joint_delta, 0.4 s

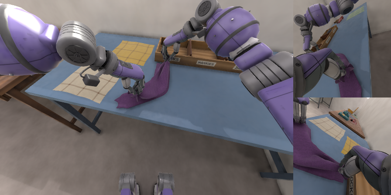R joints 110 26 -54 58 88 -79 -45, 665 -115 75, 0 0 -100, 35 94 0, 0, tips 16 42 122, 20 58 125, 4 56 125, -12 51 122. L joints 138 50 -105 125 87 -45 11, 443 45 74, 0 0 -100, -40 92 0, 0, tips 17 -43 122, 22 -58 125, 4 -54 124, -12 -52 122. Torso joints 282. Base. Head 0 54. Camera 196 0 373, 59 0 -81, 0 -100 0

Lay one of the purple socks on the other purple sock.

R483462497439491526446500t501516493i500486495m500494497r500500500 L455514485475488526442500t501484493i499513495m501502499r500500500 B500500500 E500500
